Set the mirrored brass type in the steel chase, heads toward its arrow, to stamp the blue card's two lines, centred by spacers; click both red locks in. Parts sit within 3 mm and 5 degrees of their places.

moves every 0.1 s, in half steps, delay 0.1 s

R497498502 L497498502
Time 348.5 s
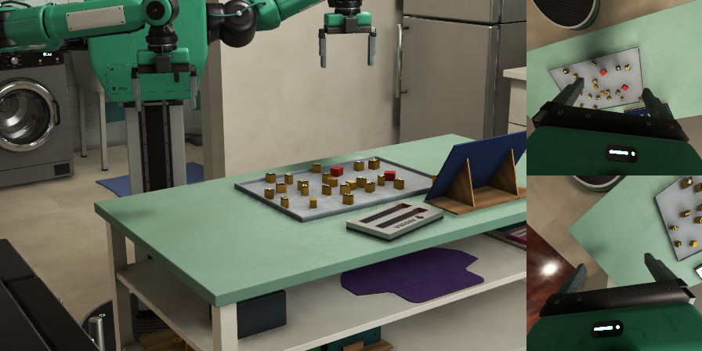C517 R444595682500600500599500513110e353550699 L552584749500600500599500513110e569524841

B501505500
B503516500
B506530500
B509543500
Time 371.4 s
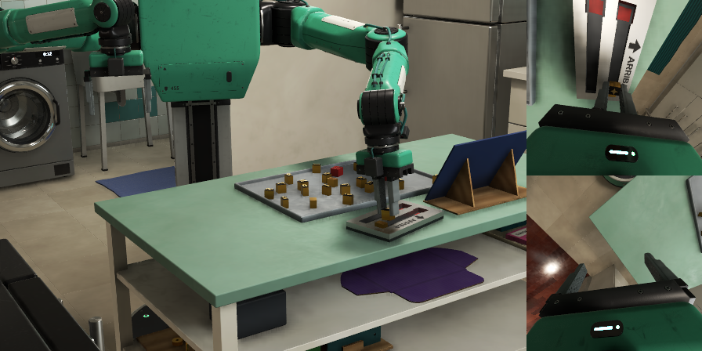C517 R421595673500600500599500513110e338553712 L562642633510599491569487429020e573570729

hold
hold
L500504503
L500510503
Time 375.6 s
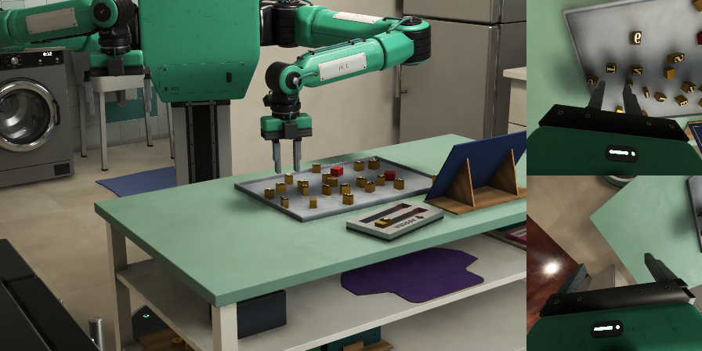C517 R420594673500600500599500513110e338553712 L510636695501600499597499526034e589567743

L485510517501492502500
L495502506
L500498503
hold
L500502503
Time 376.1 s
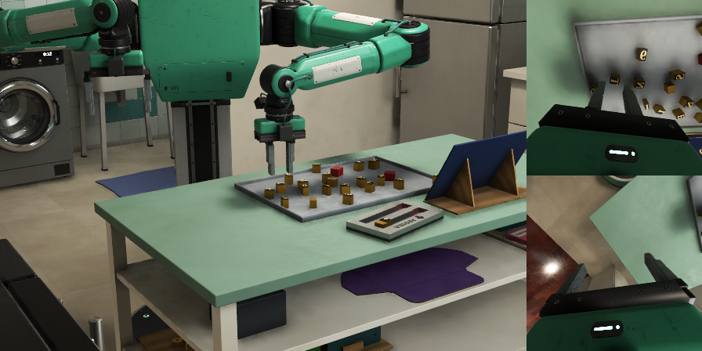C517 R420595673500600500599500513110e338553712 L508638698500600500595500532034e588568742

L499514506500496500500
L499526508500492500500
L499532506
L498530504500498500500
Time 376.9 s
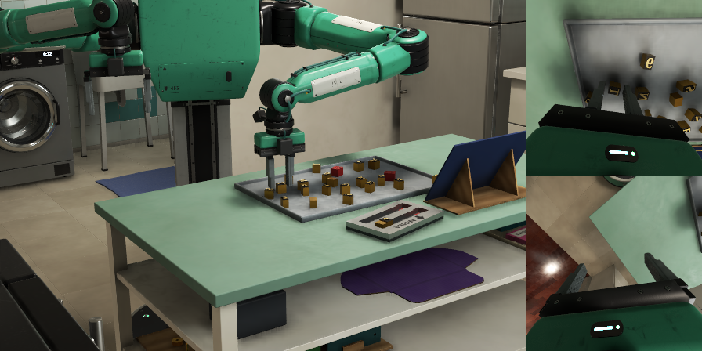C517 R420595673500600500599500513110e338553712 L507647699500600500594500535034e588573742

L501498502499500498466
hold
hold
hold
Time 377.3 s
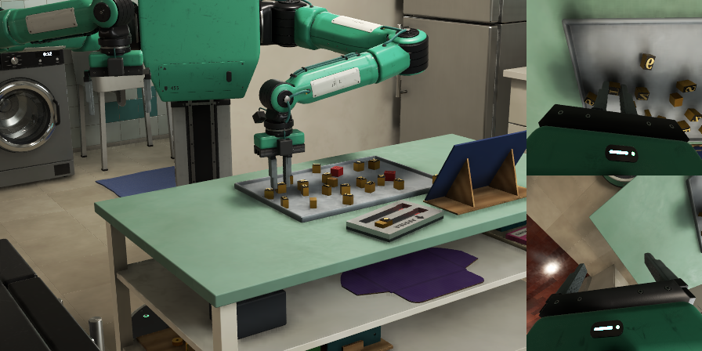C517 R420595673500600500599500513110e338553712 L507647699501600500594499535020e588573742

hold
hold
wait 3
L500482500
L503458498500502500500
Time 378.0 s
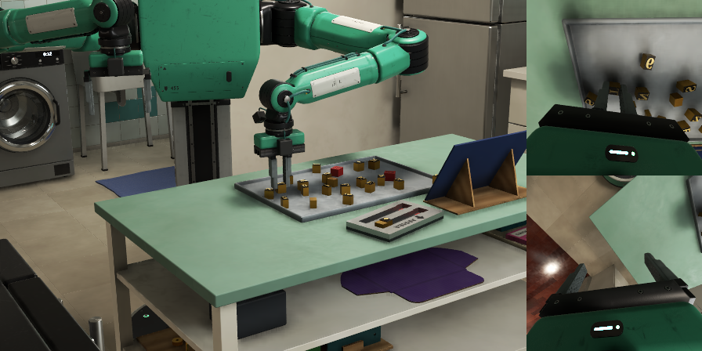C517 R420595673500600500599500513110e338553712 L507647699501600500594499535020e588573742

L524446478500514500500
L549448451500528497500e508464504
L567464429502538496500e503472500
L577482417501544494500e498484497
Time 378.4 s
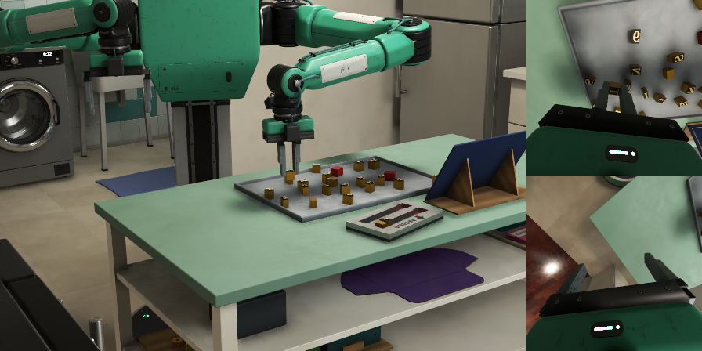C517 R420595673500600500599500513110e338553712 L513638693501600500597499525020e589567743

L583492413500546493500e498490497
L584496415500548493500e490496490
L583498413498548494500e489494488
L581498414497546495500
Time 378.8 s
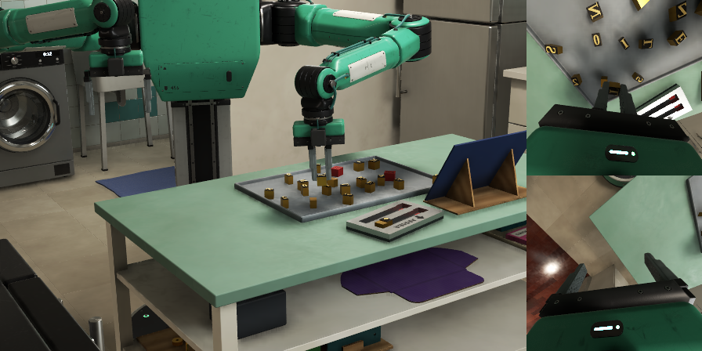C517 R421595673500600500599500513110e338553712 L531635674505600500599495490020e589565743

L582498411497546495500
L581496410495548493500
L577500415495546493500
L572504421495542493500e465506471
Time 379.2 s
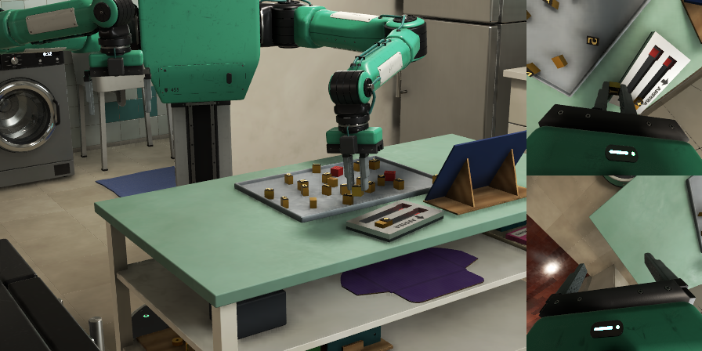C517 R421595673500600500599500513110e338553712 L551635652508600496587490452020e586565739

L562510432495538493500e462506466
L552514445495532496500
L533524463496520498500
L516528481496510498500
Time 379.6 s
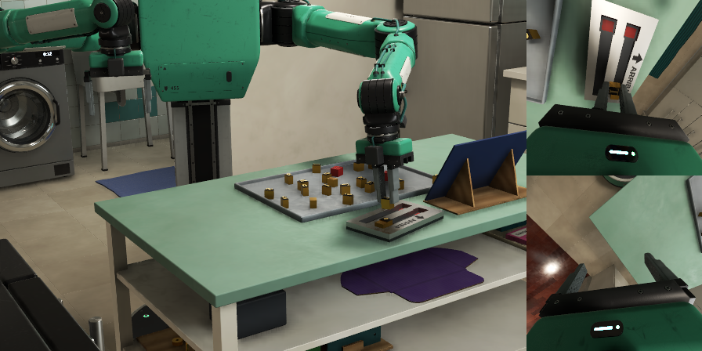C517 R420595673500600500599500513110e338553712 L564638638509599491572487432020e579566733

L504522495
hold
L497498502500500500500
hold
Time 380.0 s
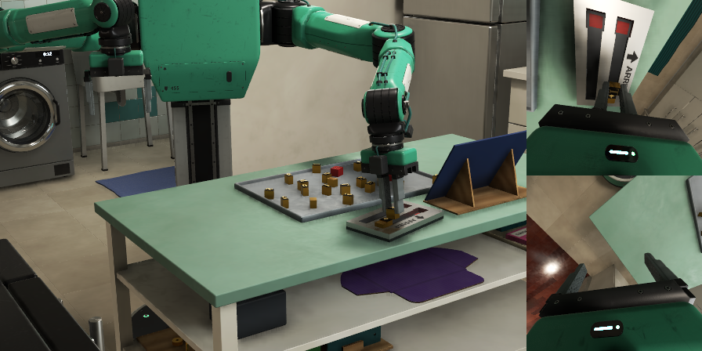C517 R421595673500600500599500513110e338553712 L565642636510599490570486430020e577569732

L500498503
L500502503
L498508501
L498508501
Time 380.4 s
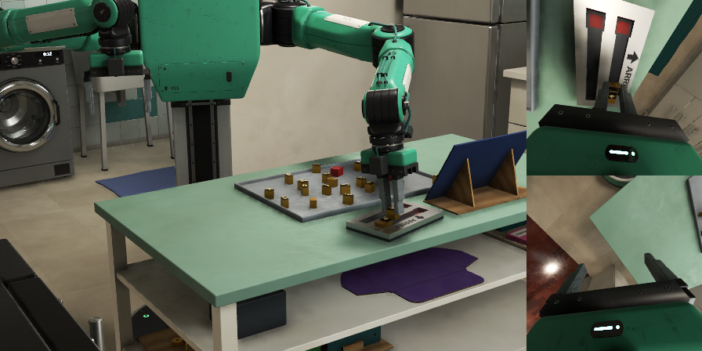C517 R420595673500600500599500513110e338553712 L565643636510599490570486430020e577569732

L500504503
L498502504
L496500505
L498500504505500504500
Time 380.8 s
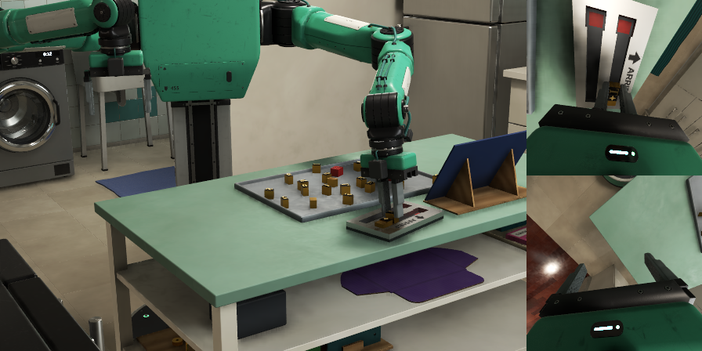C517 R421595673500600500599500513110e338553712 L565645636510599490570486430020e577570732

L500504503510500510500
L498506501512500514500
L498508501514500512500
L497506500508500509500
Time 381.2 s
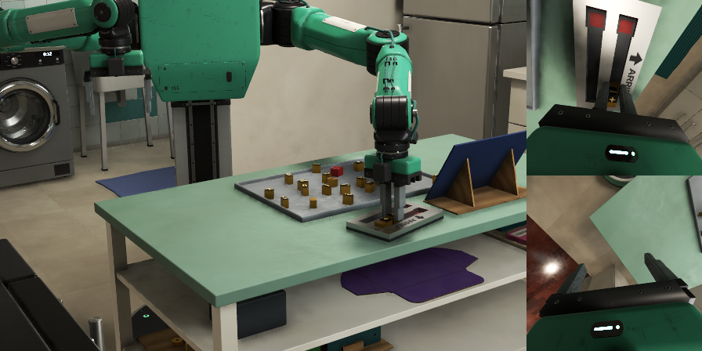C517 R421595673500600500599500513110e338553712 L565646636502600497571496429020e573572730

L496502498
L494498499
L494498499
hold
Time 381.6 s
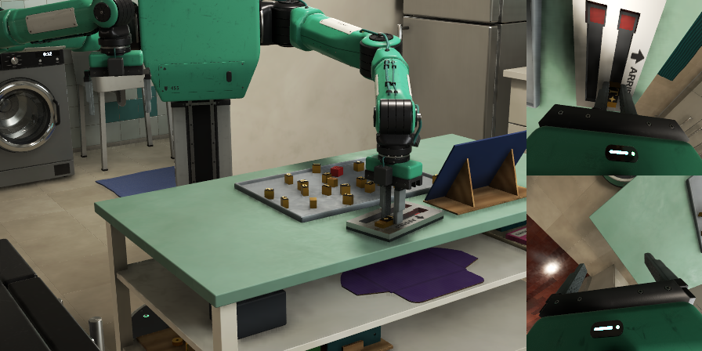C517 R421595673500600500599500513110e338553712 L565647635500600500571500429020e569574727

hold
L497498500500500500514
hold
hold
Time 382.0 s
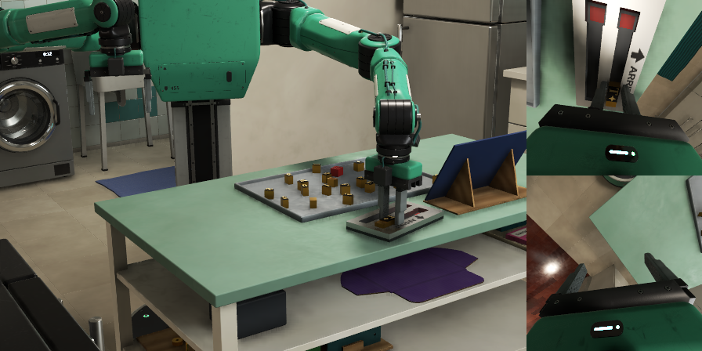C517 R421595673500600500599500513110e338553712 L564647635500600500571500429028e568574727

L501498504
hold
hold
L498490504
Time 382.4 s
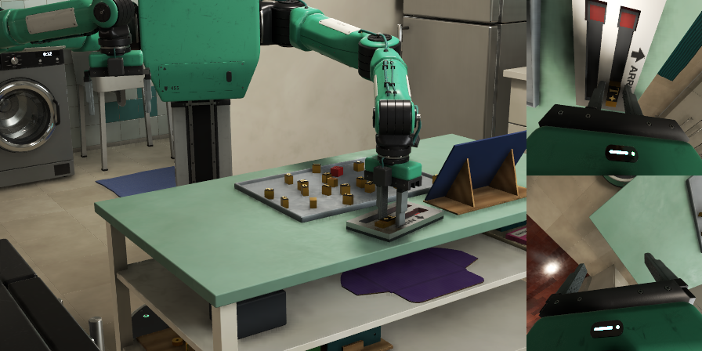C517 R420595673500600500599500513110e338553712 L564647635500600500571500429034e568574726

L499468506500502500500
L500450517500510500500
L498446553500532500500e560466541
L496454588500554500500e587468566
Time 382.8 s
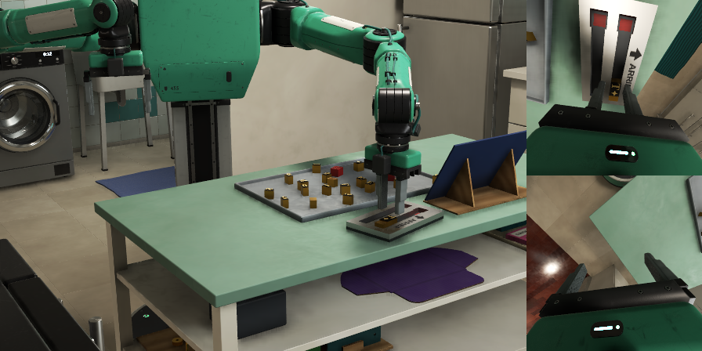C517 R420595673500600500599500513110e338553712 L564640637500600500566500425034e571571728

L496472610500568500500e590480581
L495488618500576500500e580490581
L494500621501578502500e570494580
L493504619503578500500
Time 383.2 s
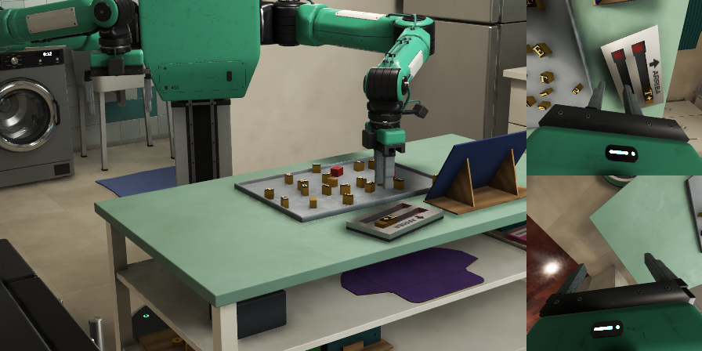C517 R421595673500600500599500513110e338553712 L563635661501600499519499402034e592565745

L492502615503574500500
L493502609501570502500
L494504597501562502500
L494508579501552502500e523496547
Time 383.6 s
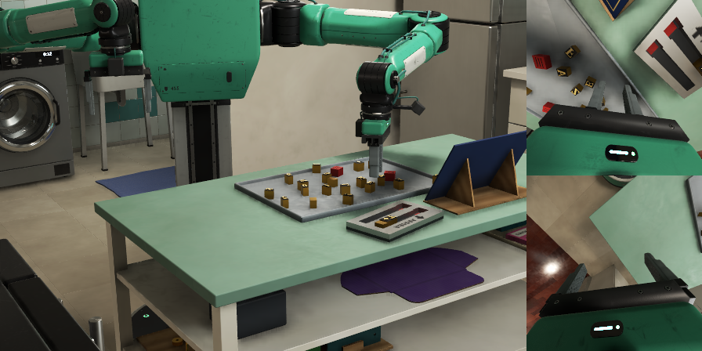C517 R421595673500600500599500513110e338553712 L562636685500600499465499406034e605565764

L494512558503538500500
L497512538502524499500
L499508520500512500500
hold
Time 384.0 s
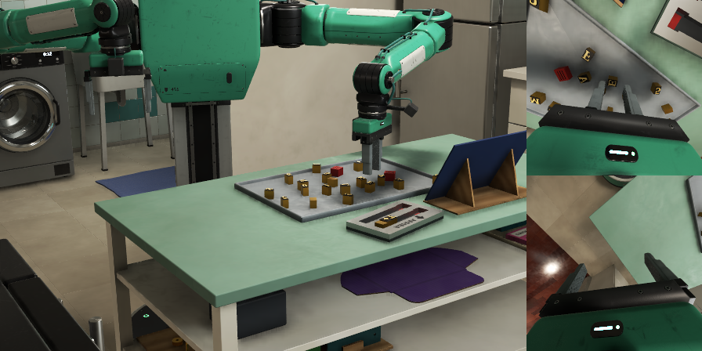C517 R421595673500600500599500513110e338553712 L561638696500600500443500418034e609564773

hold
L498498501
L498502501
L498514504
L498526504
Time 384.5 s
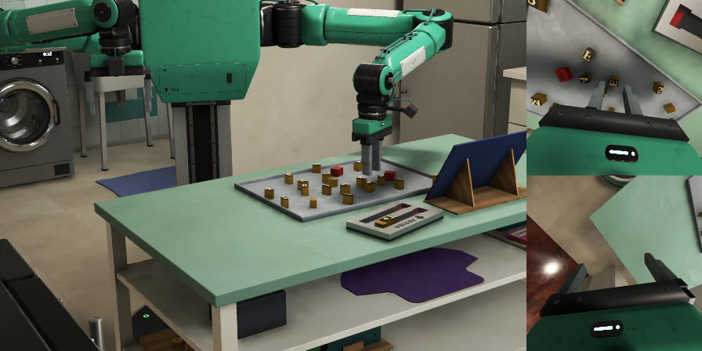C517 R421595673500600500599500513110e338553712 L561639696500600500442500418034e609565774

L500532503
L500530503
L498522501
L497514502
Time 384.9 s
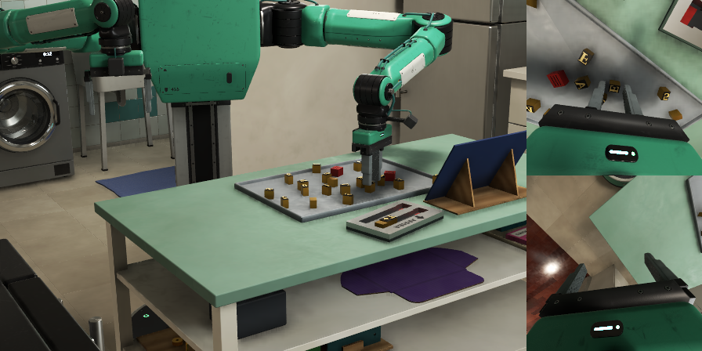C517 R421595673500600500599500513110e338553712 L561645696500600500443500418034e609567773

hold
hold
hold
hold
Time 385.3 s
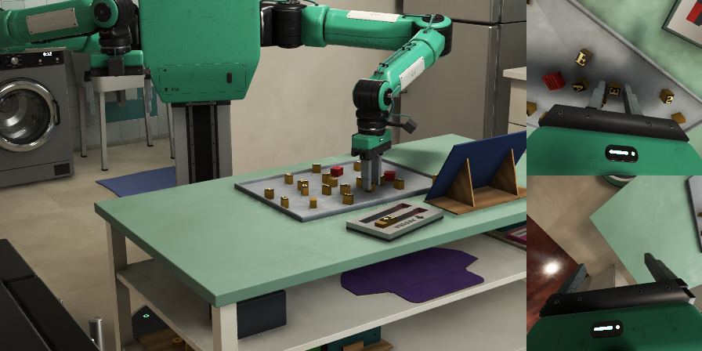C517 R421595673500600500599500513110e338553712 L561647696500600500443500418034e609568773

L498498501500500500466
hold
hold
hold
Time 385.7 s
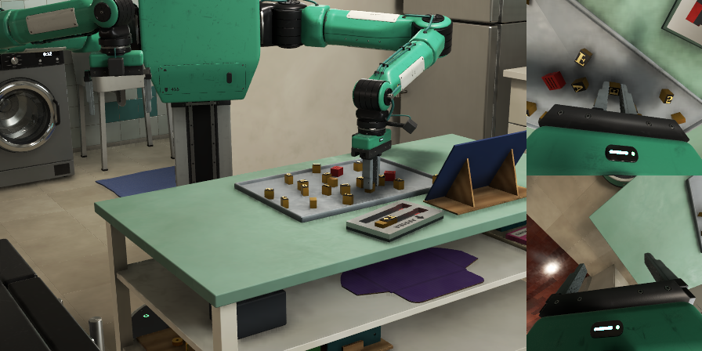C517 R421595673500600500599500513110e338553712 L561647696500600500443500418020e609568773

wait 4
L500490500
L499470498500498500500
L501450487500488500500
L505446451498464501500
L507454415494442502500e474486442
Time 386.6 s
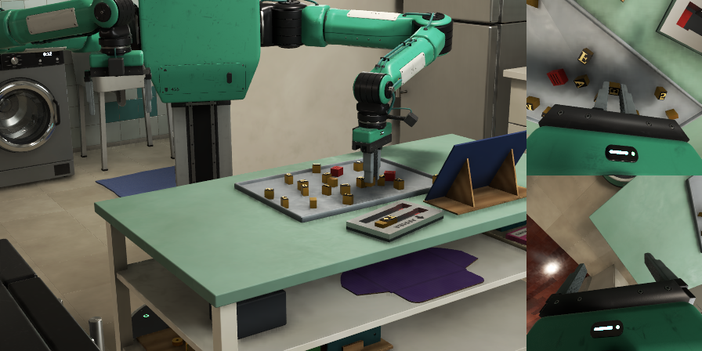C517 R421595673499600500599500513110e338553712 L561642695500600500446500416020e609566773

L509472391491426501500
L511488383491418501500
L514496383490416500500
L514498383491418497500
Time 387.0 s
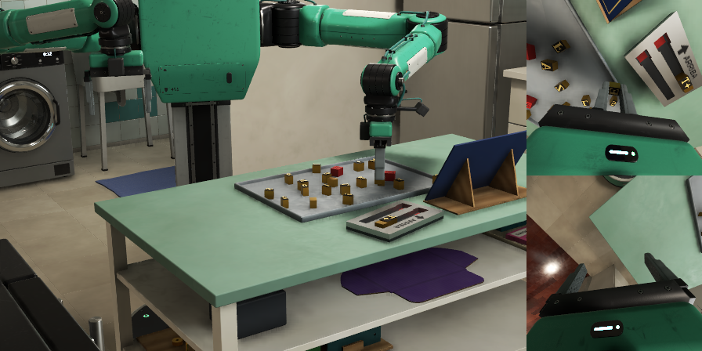C517 R421595673499600500599501513110e338553712 L564636672500600495495495400020e602565759

L514502390491422497500e436504418
L512506402492428496500
L512510419494440495500
L507520439495456496500
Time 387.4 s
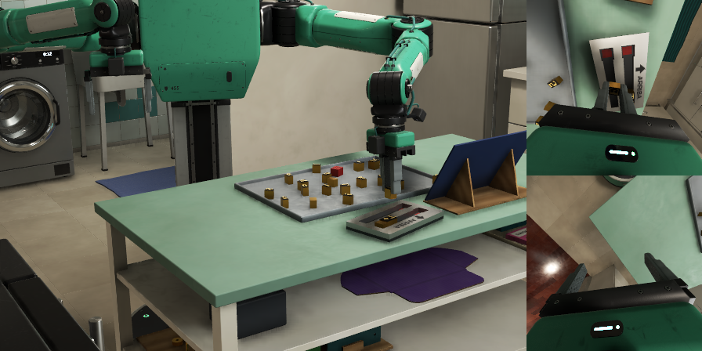C517 R421595673500600500599500513110e338553712 L567636648506599491552489415020e588566742

L505524465496474498500
L504524488496488498500
L502514499
hold
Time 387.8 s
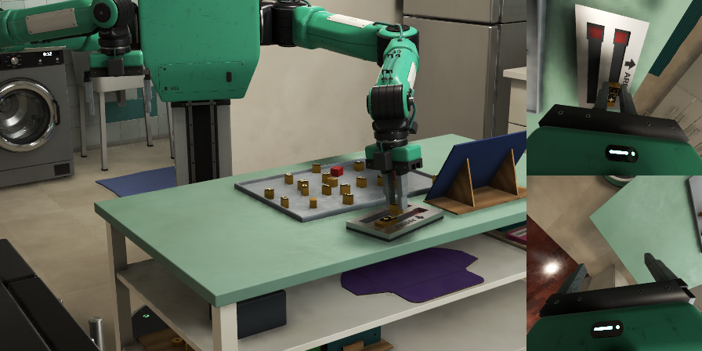C517 R420595673500600500599500513110e338553712 L568642639510599490569486429020e580570735

hold
L500504503
L500510503
L500508503
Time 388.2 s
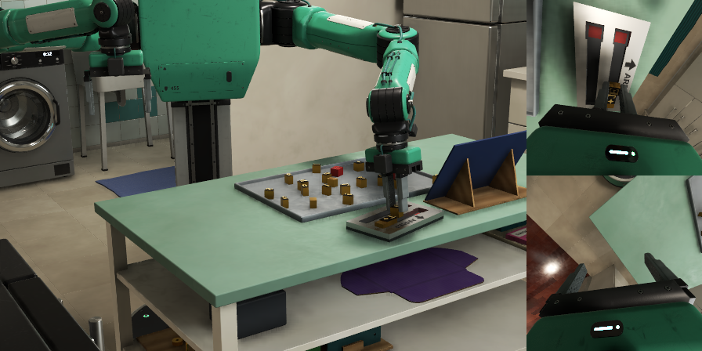C517 R420595673500600500599500513110e338553712 L568643639510599490569486429020e580570735

L500504503
L498502504
L496500505501500502500
L498502504506500505500
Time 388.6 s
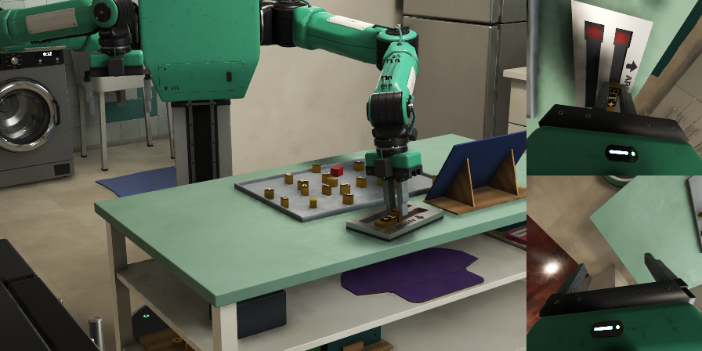C517 R421595673500600500599500513110e338553712 L568645639510599490569486429020e580571735

L498504501511500509500
L498508501514500512500
L497508500511500512500
L496504498506500508500
